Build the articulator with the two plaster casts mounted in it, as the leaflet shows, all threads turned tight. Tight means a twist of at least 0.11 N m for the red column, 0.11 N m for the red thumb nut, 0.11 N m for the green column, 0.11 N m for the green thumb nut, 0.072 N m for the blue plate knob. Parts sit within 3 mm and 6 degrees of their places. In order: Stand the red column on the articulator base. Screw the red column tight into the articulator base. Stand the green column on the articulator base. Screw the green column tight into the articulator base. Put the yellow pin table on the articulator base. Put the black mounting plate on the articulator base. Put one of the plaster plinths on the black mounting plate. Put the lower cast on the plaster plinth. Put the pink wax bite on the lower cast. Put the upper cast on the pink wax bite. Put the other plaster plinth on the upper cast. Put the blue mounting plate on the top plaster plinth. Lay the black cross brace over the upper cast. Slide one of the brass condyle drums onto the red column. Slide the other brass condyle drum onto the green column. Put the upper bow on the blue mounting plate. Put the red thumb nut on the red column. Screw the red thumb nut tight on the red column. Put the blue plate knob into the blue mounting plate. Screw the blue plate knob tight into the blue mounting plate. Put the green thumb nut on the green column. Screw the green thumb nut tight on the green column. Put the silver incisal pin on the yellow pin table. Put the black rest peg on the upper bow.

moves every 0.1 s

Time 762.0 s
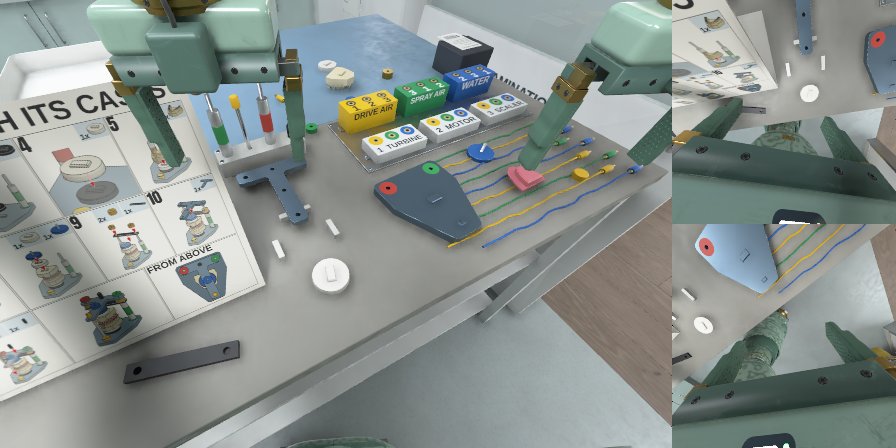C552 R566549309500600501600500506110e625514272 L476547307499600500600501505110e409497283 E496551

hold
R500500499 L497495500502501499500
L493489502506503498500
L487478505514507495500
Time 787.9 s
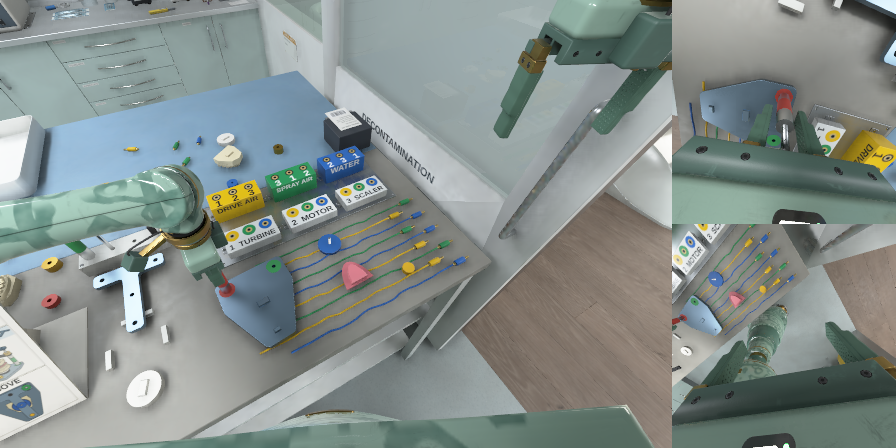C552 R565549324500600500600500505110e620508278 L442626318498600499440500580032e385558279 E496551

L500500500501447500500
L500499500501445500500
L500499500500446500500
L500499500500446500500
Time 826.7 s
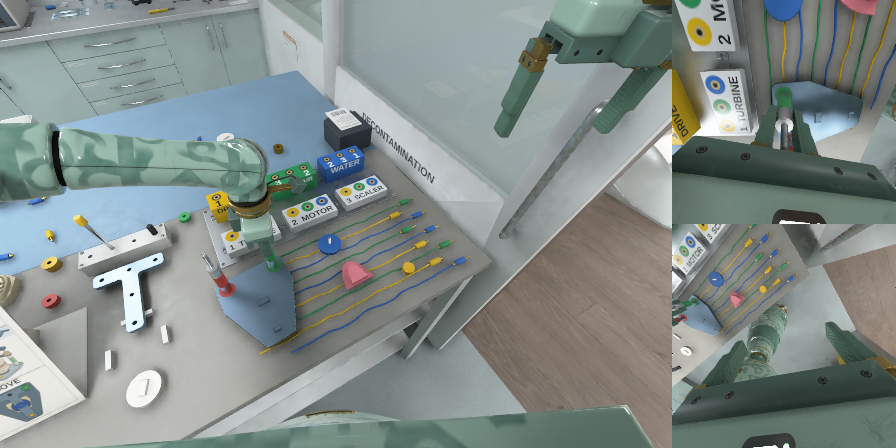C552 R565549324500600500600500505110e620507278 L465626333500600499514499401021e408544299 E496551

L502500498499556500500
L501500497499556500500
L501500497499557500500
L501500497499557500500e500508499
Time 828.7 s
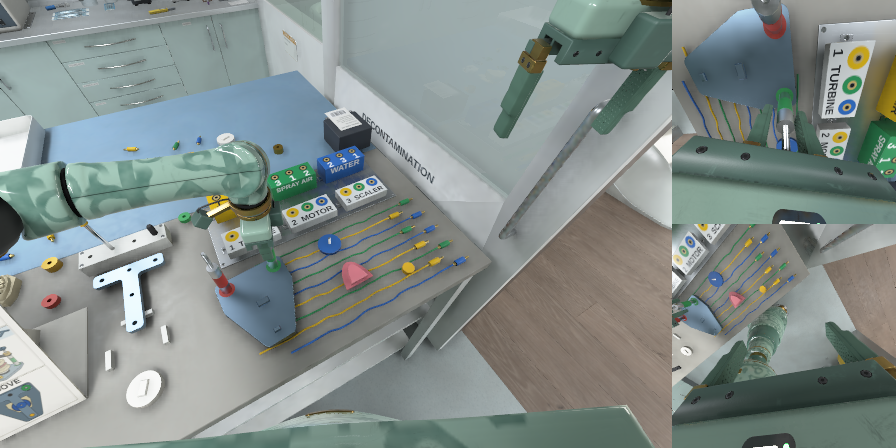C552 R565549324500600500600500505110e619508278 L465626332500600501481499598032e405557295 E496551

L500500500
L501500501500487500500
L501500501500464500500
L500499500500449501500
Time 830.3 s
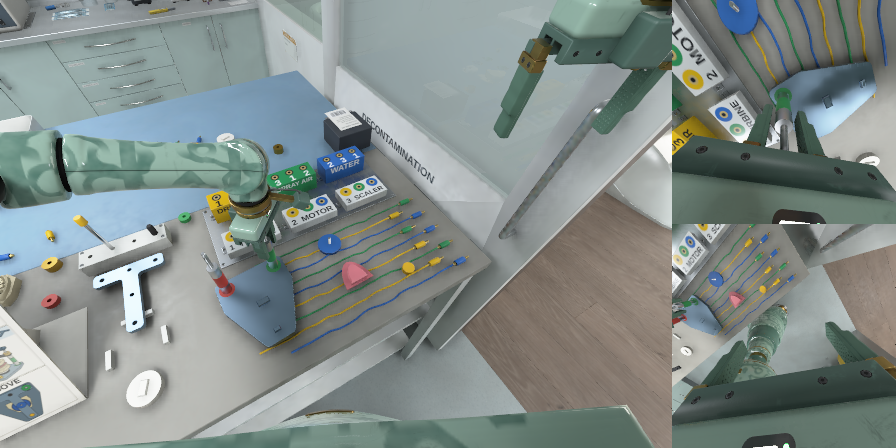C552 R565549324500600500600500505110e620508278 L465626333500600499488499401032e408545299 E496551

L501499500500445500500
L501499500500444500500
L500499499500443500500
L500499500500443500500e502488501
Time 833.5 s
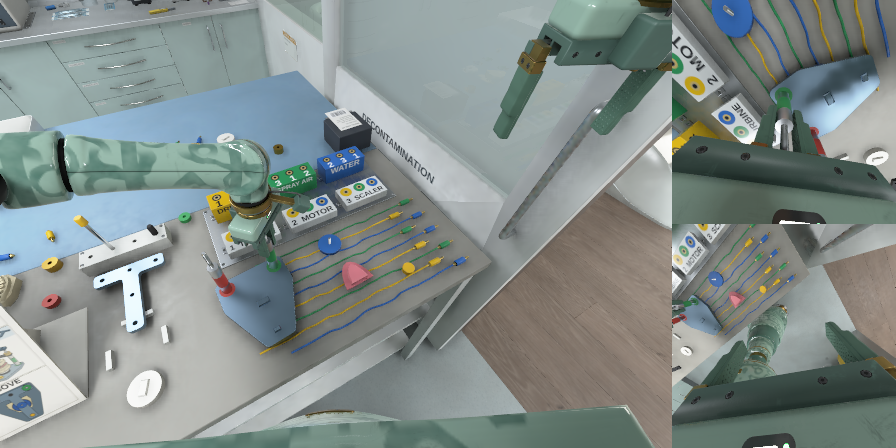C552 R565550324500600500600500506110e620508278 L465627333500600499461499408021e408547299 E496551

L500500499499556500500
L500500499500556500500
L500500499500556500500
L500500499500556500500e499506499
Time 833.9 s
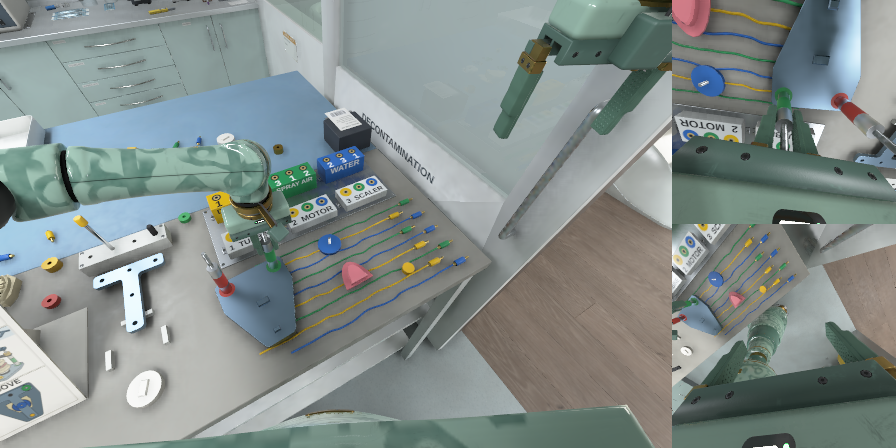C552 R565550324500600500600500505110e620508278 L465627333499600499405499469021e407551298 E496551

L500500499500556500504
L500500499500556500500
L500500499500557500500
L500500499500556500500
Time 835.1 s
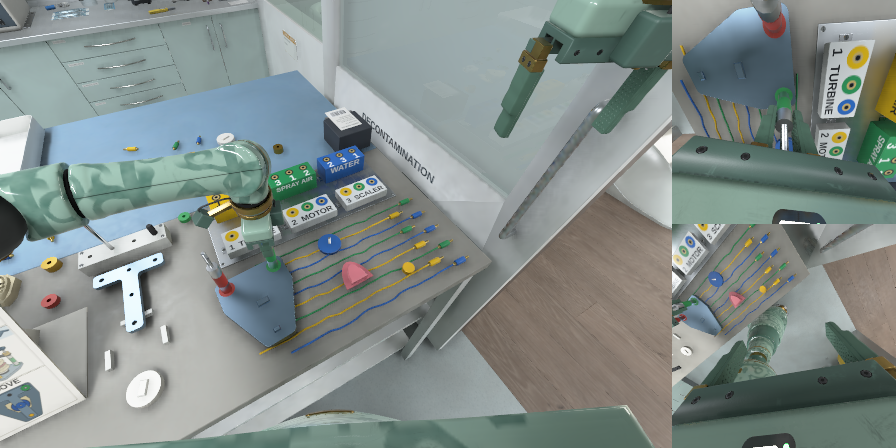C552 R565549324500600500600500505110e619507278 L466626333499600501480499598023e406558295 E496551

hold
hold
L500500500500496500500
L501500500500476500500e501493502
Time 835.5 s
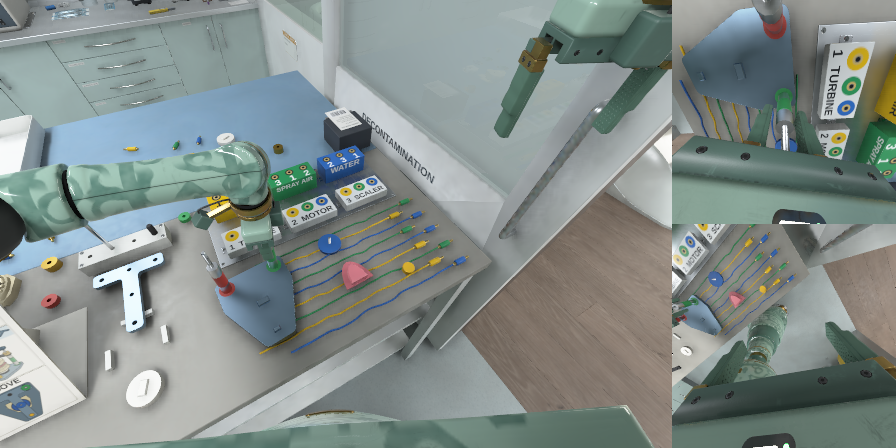C552 R565549324500600500600500505110e619507278 L465626333499600501478499598032e405558295 E496551

L501499501500455500500
L500499501500446500500
L500499499500444500500
L500499499500444500500
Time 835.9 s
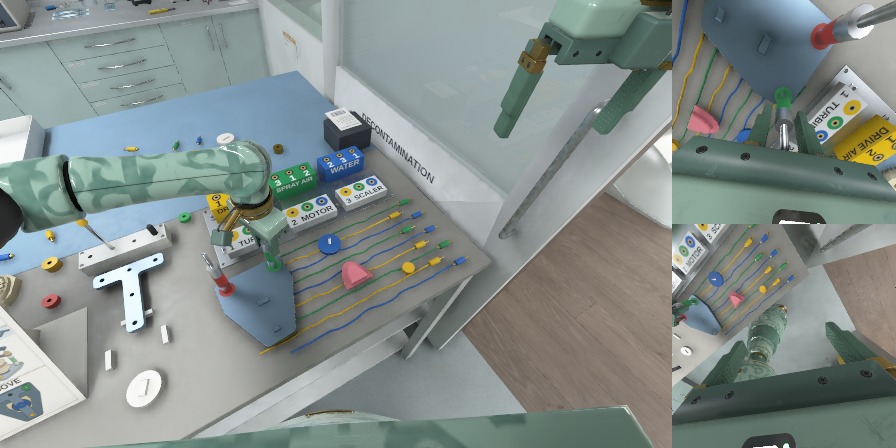C552 R565549324500600500600500506110e619508278 L466627333499600500416499555032e406554297 E496551

L500499500500445500500
L500500500500444500500
L500500499500444500500e502490503
L500499499500444500500
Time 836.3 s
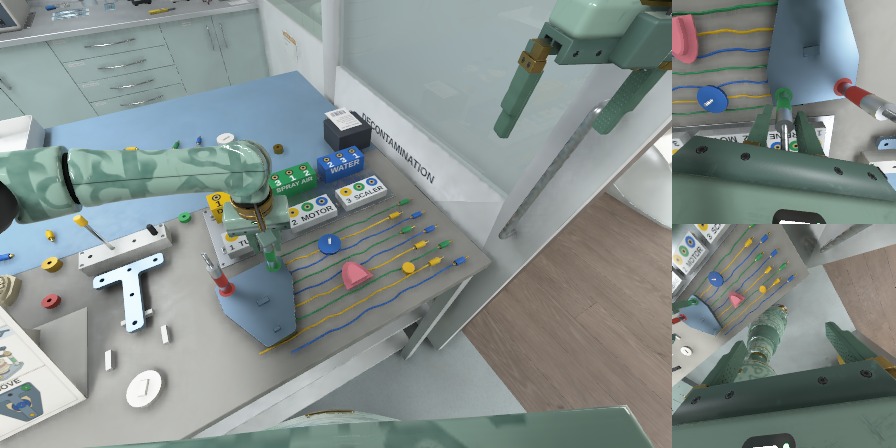C552 R565549324500600500600500505110e619508278 L465627333499600499404499473032e407551298 E496551

L500499500500445500500
L500499500500445500500
L500500499499444500500
L501499499499444500500
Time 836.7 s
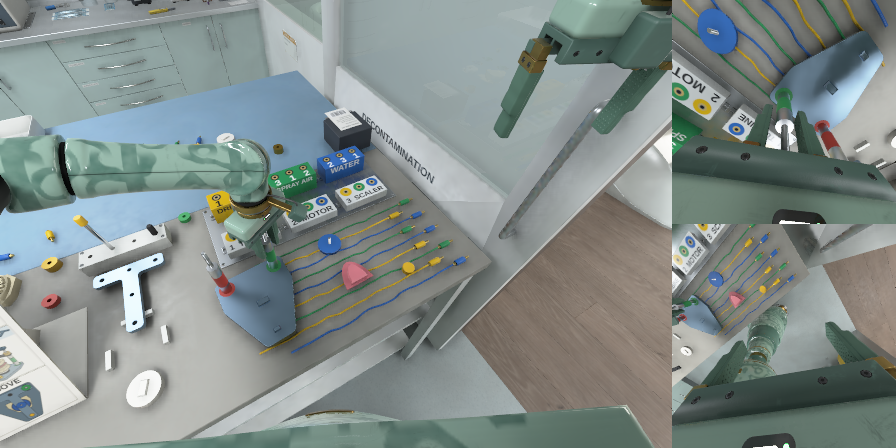C552 R565549324500600500600500505110e619508278 L466627333500600498457498409032e408547299 E496551

L501499500500444500500e502488502
L500499500500445500500
L500500499500445500500
L500500500500445500500
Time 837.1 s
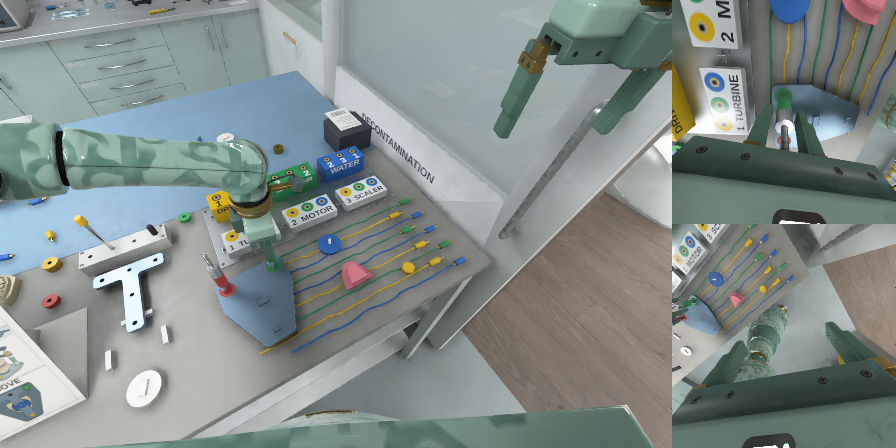C552 R565549324500600500600500506110e619508278 L466627333501600499541499409032e409543300 E496551

L500499500500445500500
L500499500499444500500e504486502
L500500500499444500500
L500499500500444500500
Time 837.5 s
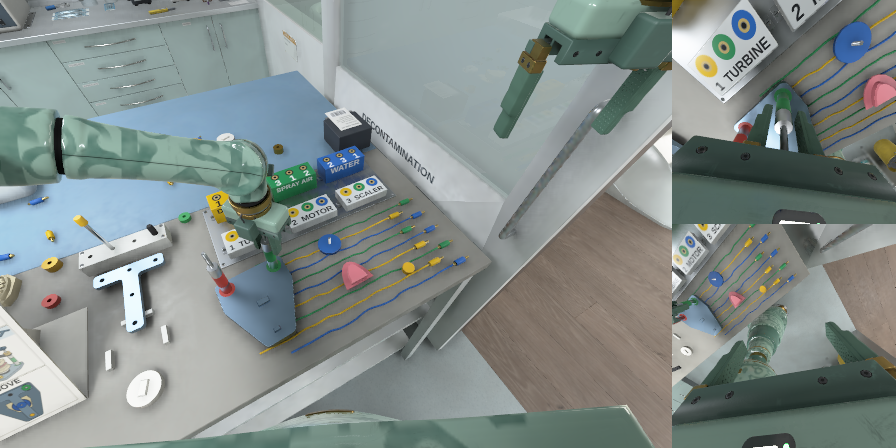C552 R565549324500600500600500505110e619508278 L466627333501600499596498471032e411538301 E496551

L500499500500444500500
L500499500500444500500
L500499500500449500500
L500500499500468500500
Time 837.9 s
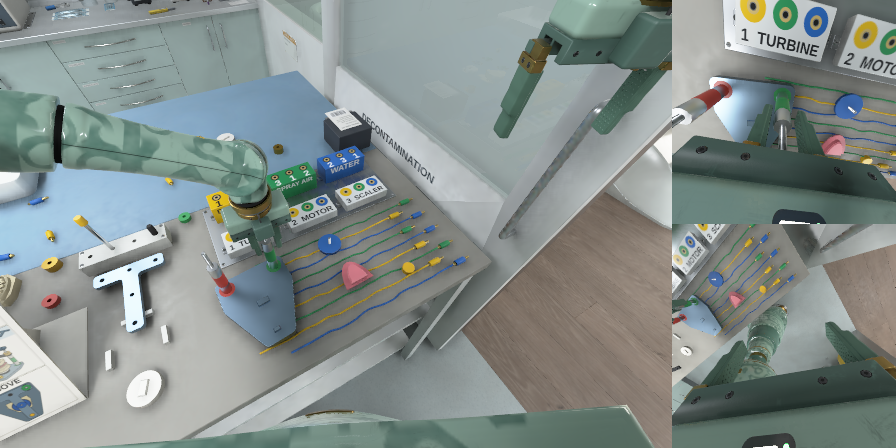C552 R565549324500600500600500505110e619508278 L466627333501600500586499551032e413533301 E496551

L500500499
hold
hold
hold
L500500499500500500484
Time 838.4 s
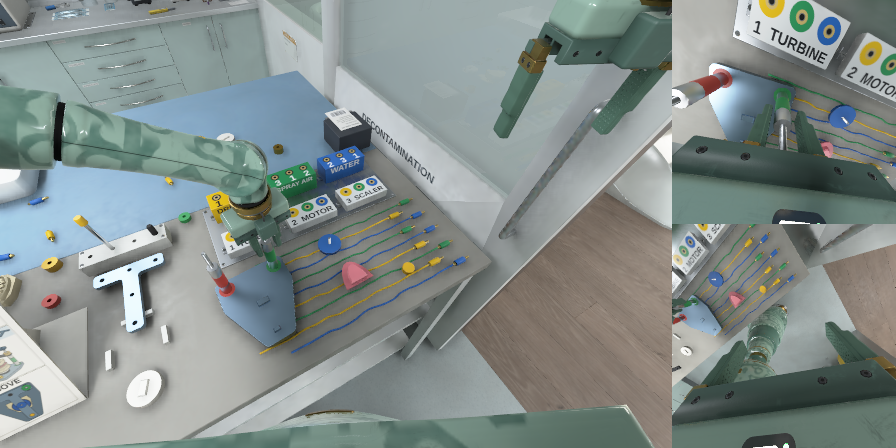C552 R565549324500600500600500505110e620508278 L466627333501600500581499559032e413533301 E496551

hold
L500499500
hold
L501499500501504499500
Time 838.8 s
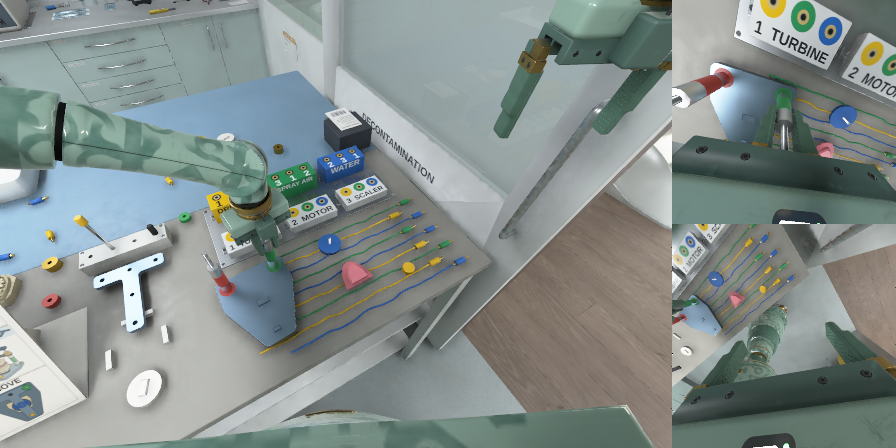C552 R565549324500600500600500505110e620508278 L465627333501600500580500559022e414533302 E496551

L501499500501524499492
L501499500500545500500
L501499500500554499500
L501500500500556499500e495510498
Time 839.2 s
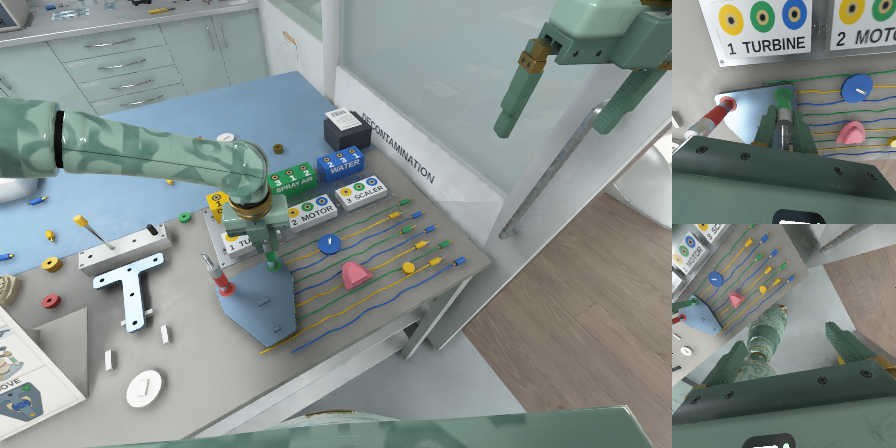C552 R565549324500600500600500505110e620508278 L466627333501600500600499507022e412536301 E496551

L501500500500556499500
L501500500500556499500
L501500500500556499500
L500500499500557499500
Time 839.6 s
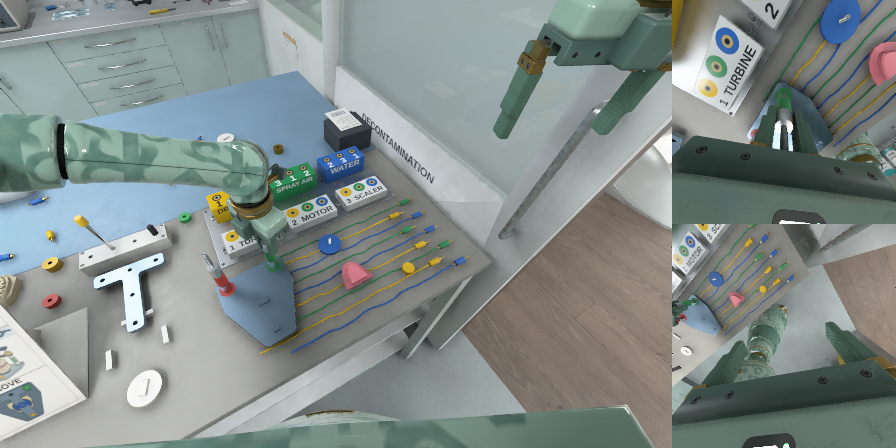C552 R565550324500600500600500506110e620508278 L466627333500600499570499428022e410541300 E496551

L500500499500555499500
L500500500500556499500
L500500500499556500500
L500500500500556500500e499507499
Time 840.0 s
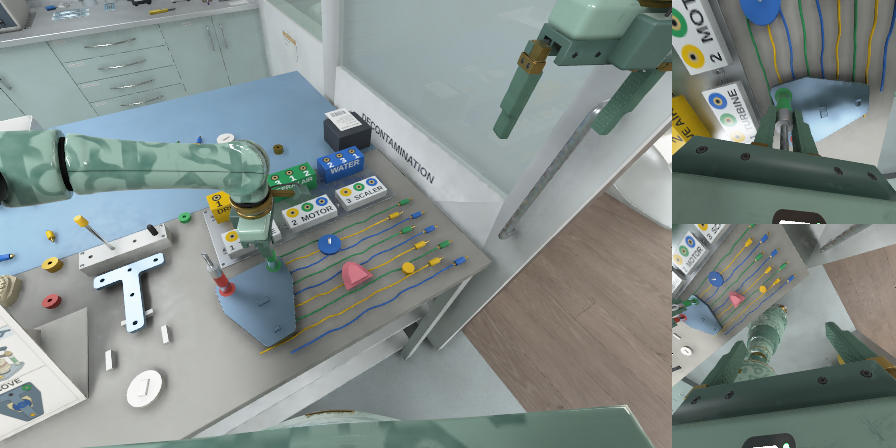C552 R565550324500600500600500505110e620508278 L466627333500600499491499400022e408546299 E496551

L500500500500555500500
L500500500500556500500
L500500500500556500500
L500500500500555500500
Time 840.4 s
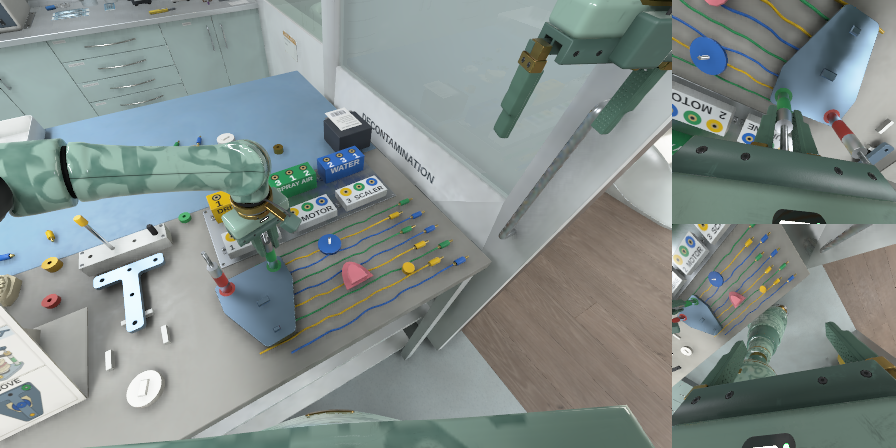C552 R565549324500600500600500505110e620508278 L466627333499600499419499441022e407549298 E496551

L500500500500555500500
L500500500500556500500
L500500500500557500500
L500500500500556500500e499505498
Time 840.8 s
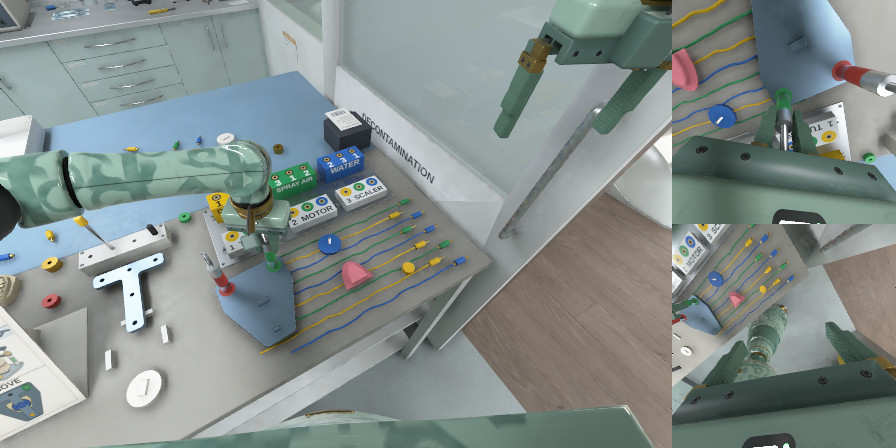C552 R565549324500600500600500505110e620508278 L466627333499600500402499522022e407554297 E496551

L500500500500556500500
L500500500500556500500
L500500500501556500500
L500500500501553500500
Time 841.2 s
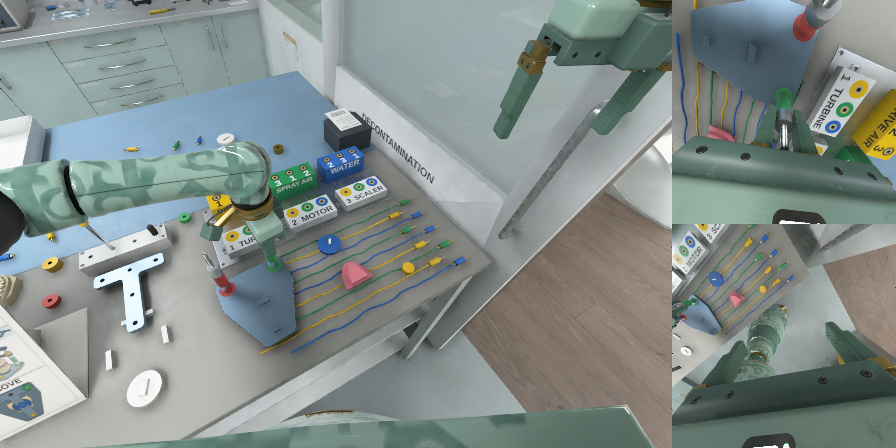C552 R565550324500600500600500506110e620508278 L466627333499600501453499588022e406557296 E496551

L500500500500533500500
hold
hold
hold
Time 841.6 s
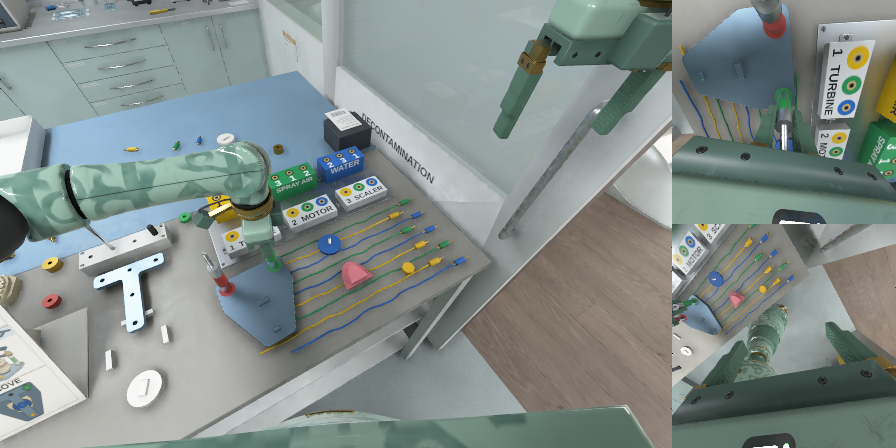C552 R565550324500600500600500505110e620508278 L466627333499600501480499598022e406558296 E496551

L500500500500500500511
hold
hold
hold
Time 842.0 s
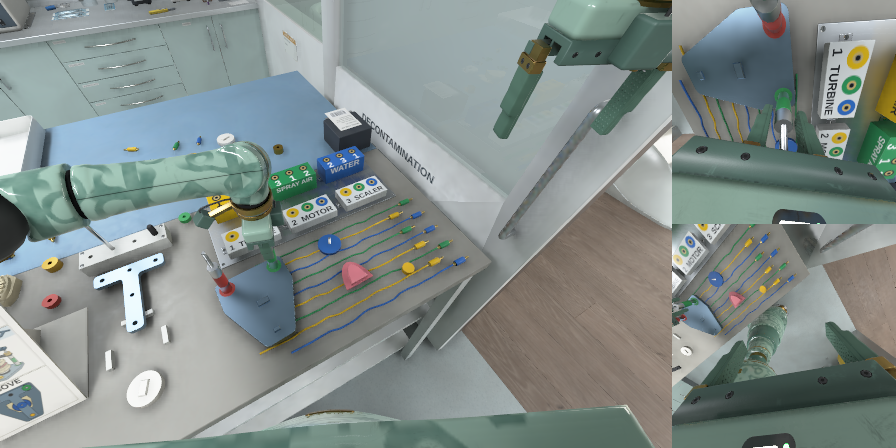C552 R565550324500600500600500505110e620508278 L466627333499600501480499598033e406558296 E496551

L500500499501487500500
L500500499500464500500
L500499500500449500500
L500499500500445500500e502489504
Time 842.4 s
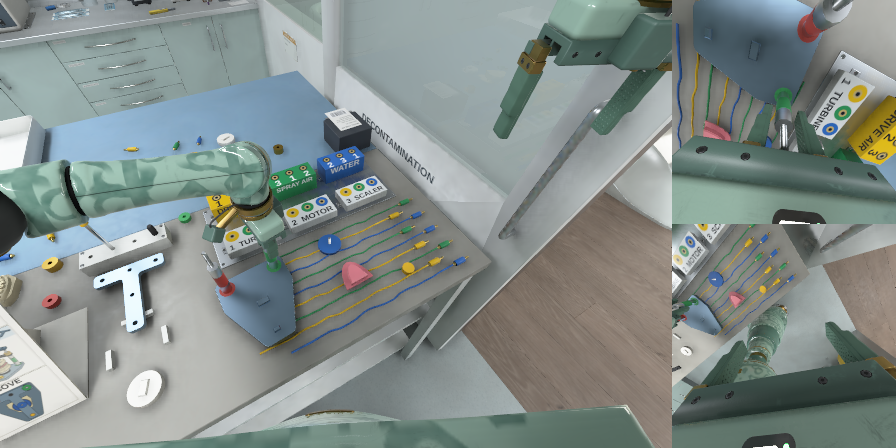C552 R565550324500600500600500505110e620508278 L466627333499600501430499572033e406556296 E496551

L500499499500444500500
L500499499500445500500
L500499500500444500500
L500500500500444500500
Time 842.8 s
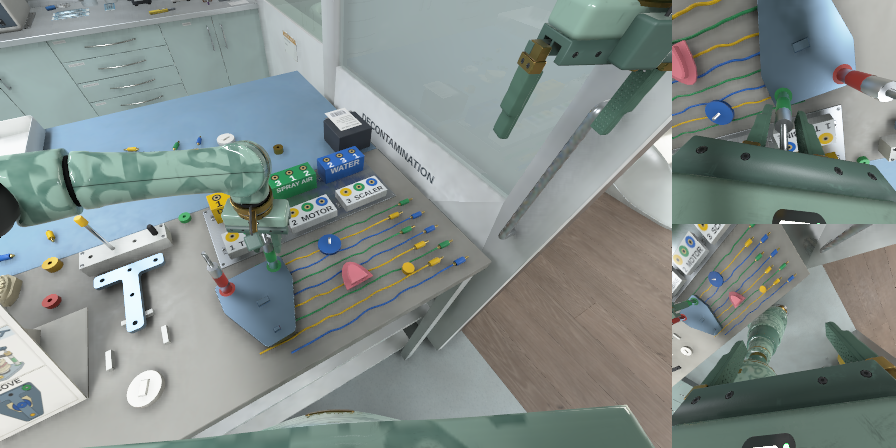C552 R565550324500600500600500505110e620508278 L465627333499600500400499495033e407552297 E496551

L500500499500444500500
L500499499499444500500
L501499499499444500500e504490504
L501499500500444501500
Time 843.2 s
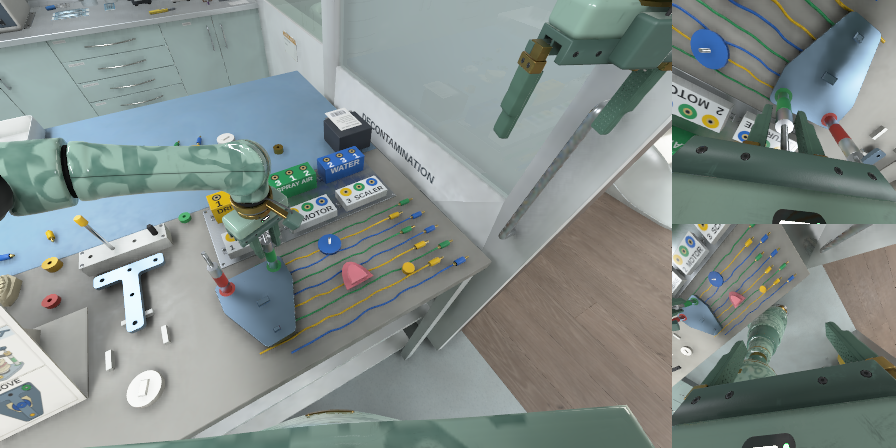C552 R565549324500600500600500505110e620508278 L466627333500600498439499421033e408549298 E496551

L500500500500445500500
L500500500500444500500
L500499499500444500500
L500499500500445500500e502488502
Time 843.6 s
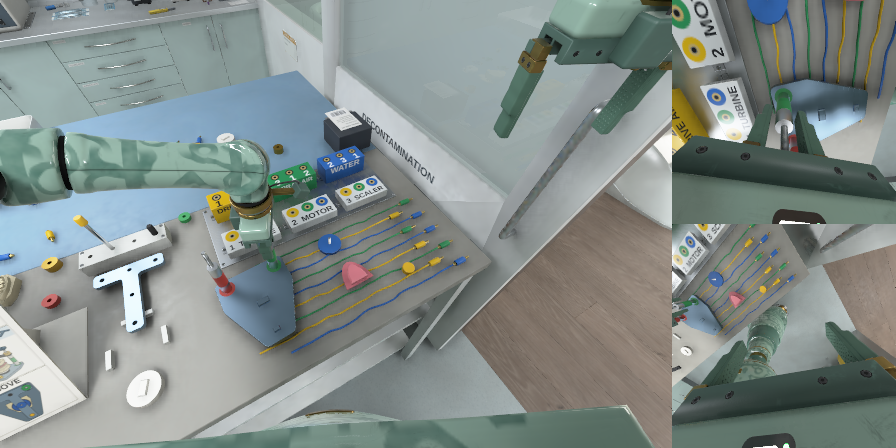C552 R565549324500600500600500505110e620508278 L466627333501600499520499402033e408545299 E496551

L500500500499444500500
L500499500500443500500
L500499499500444500500
L500499499500444500500
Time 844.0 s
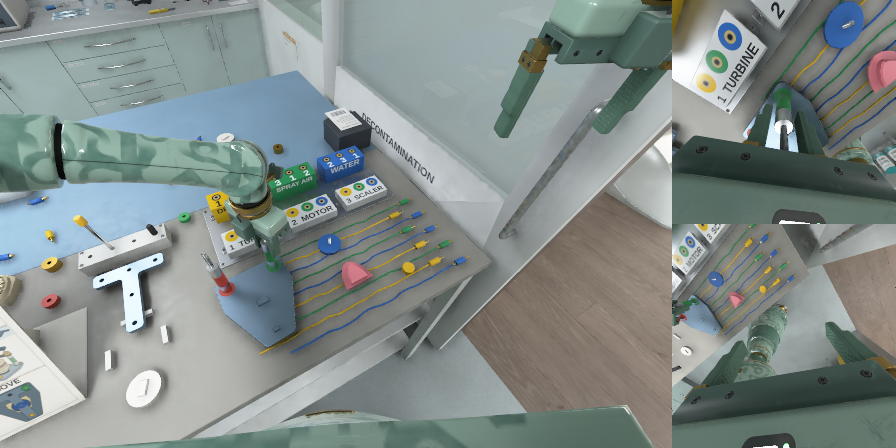C552 R565549324500600500600500505110e619508278 L466627333501600499587499451033e410540300 E496551

L500499500500444500500
L500500500500444500500e505488502
L500499500500444499500
L501499500500445499500
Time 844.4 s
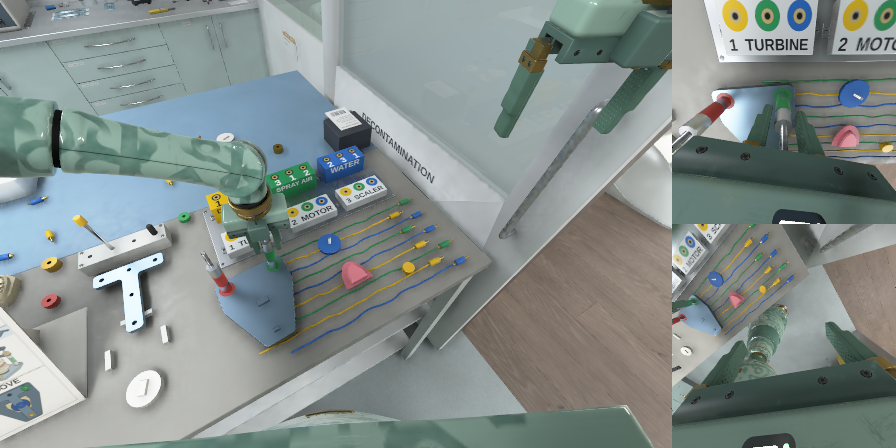C552 R565549324500600500600500505110e619507278 L466626333502600501594498534033e412535301 E496551

L500500500500458500500
L500499500500479500500
hold
L500500499
hold
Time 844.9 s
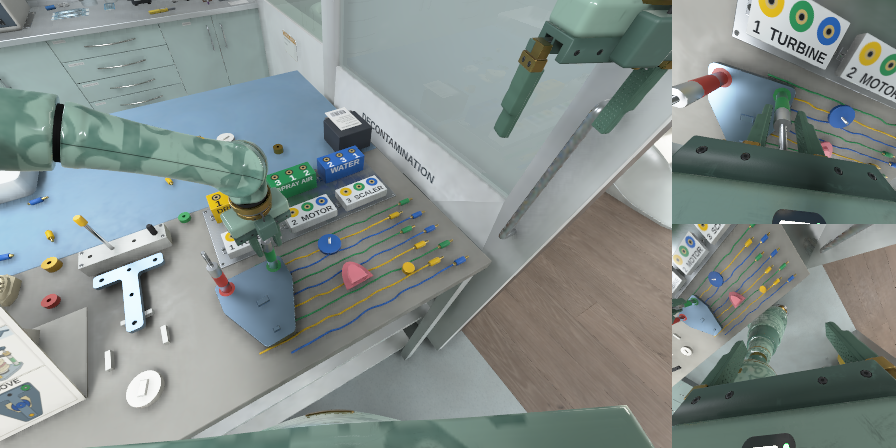C552 R565549324500600500600500506110e619507278 L466627333501600501580498560033e413533301 E496551

L500500499500500500484
hold
hold
hold
